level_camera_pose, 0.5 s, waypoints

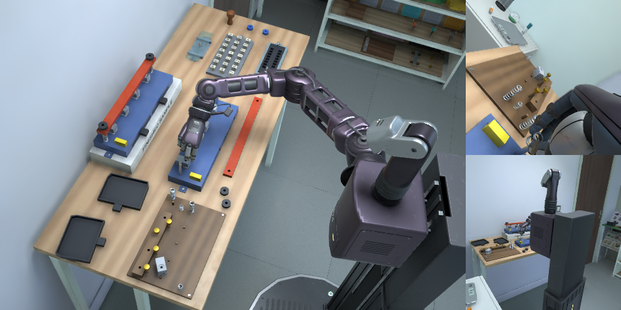R -27 1180 856, -17 97 -15, -22 -19 -96, 4, tips 12 29 104, 20 46 106, 5 46 105, -8 35 48, -18 35 43. Base. Camera 1284, 7 80 59, 100 -8 0
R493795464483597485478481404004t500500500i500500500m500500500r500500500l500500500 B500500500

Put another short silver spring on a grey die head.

R499799493475594476454466418000t502512496i498491497m500496498r500501499
